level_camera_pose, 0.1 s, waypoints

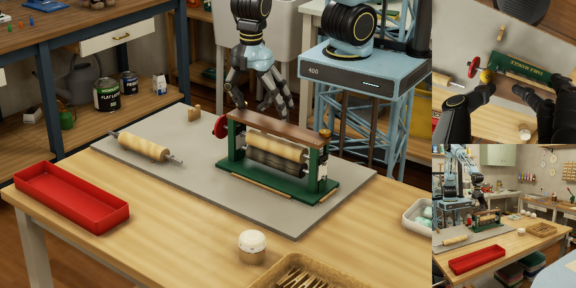R 78 732 1602, 0 100 0, 92 0 -38, 32, tips 0 -29 175, 30 101 173, 0 27 177, -30 101 173. Base. Camera 936, -1 47 88, 100 2 0
R520683650500600500592500462032t500500500i500500500m500500500r500500500 B500500500

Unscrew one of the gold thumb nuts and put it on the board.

R525683654502600500592498461030t500502500
